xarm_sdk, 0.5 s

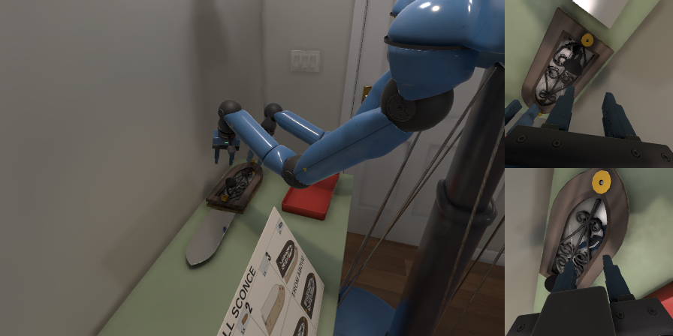R 580 -219 118, 30 24 -92, -73 -56 -39, 42. L 638 -59 200, 27 -13 -95, 88 44 18, 43. Base. Camera 145 800 766, 34 -78 -53, -92 -38 -4
right.set_servo_cartesian([579.7, -219.2, 118.2, -157.3, 0.6, -52.1])
right.set_gripper_position(380)
left.set_servo_cartesian([637.9, -58.9, 199.8, 169.2, 13.6, 114.2])
left.set_gripper_position(386)
base.move(0.0, 0.0, 0.0)

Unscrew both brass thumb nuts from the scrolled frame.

right.set_servo_cartesian([623.6, -307.9, 130.6, -178.2, 0.7, -85.7])
left.set_servo_cartesian([621.3, -2.0, 138.7, 178.7, 0.5, 93.5])
base.move(-0.1, 0.1, 0.0)
